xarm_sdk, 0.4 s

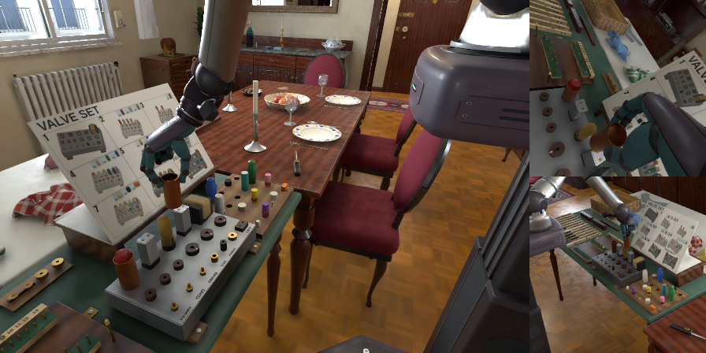R 590 103 234, 0 0 -100, 77 64 0, 31, tips 16 23 125, 24 69 126, 6 70 125, -10 42 58, -22 41 52. Base. Camera 183 541 558, 34 -81 -49, -92 -40 2
arm.set_servo_cartesian([590.4, 103.4, 233.6, 180.0, -0.2, 129.9])
arm.set_gripper_position(277)
arm.move_thumb(15.5, 23.2, 124.5)
arm.move_index(23.5, 69.1, 125.6)
arm.move_middle(6.3, 70.0, 125.0)
arm.move_ring(-9.9, 42.0, 57.7)
arm.move_little(-21.6, 41.5, 52.3)
base.move(0.0, 0.0, 0.0)

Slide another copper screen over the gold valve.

arm.set_servo_cartesian([596.2, 137.0, 225.3, 179.8, -0.3, 129.9])
arm.set_gripper_position(144)
arm.move_thumb(16.5, 29.2, 123.5)
arm.move_index(23.1, 64.8, 124.6)
arm.move_middle(6.3, 69.0, 125.0)
arm.move_ring(-10.1, 42.4, 58.2)
arm.move_little(-21.6, 40.5, 53.2)
